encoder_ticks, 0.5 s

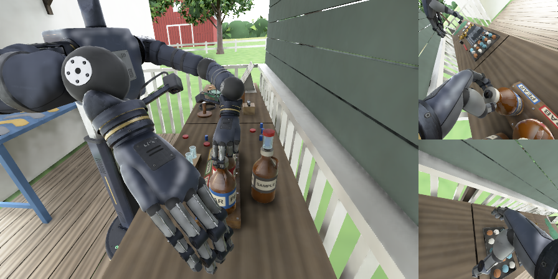R joints 91 65 -90 85 66 -62 44, 631 -440 347, 0 0 -100, 95 -30 0, 96, tips 15 -26 115, 21 120 115, 4 120 116, -13 121 113, -28 116 93. L joints 74 3 -82 60 91 -56 -33, 575 -129 233, 0 0 -100, -13 99 0, 34, tips 14 -23 124, 25 -72 125, 6 -72 125, -10 -41 57, -22 -41 51. Torso joints 783. Base. Camera 753 -597 583, -37 80 -48, 92 39 -6
3088,2785,1020,3021,2796,1337,2552,96,15,-26,115,21,120,115,4,120,116,-13,121,113,-28,116,93,2887,2083,1120,2734,3084,1412,1678,34,14,-23,124,25,-72,125,6,-72,125,-10,-41,57,-22,-41,51,783,0,0,2048

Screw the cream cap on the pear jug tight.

3088,2785,1019,3023,2794,1337,2555,96,15,-26,115,21,120,115,4,120,116,-13,121,113,-28,117,93,2917,1963,1121,2459,3295,1224,1195,23,14,-23,124,25,-73,125,6,-72,126,-10,-41,56,-21,-41,51,784,0,0,2048
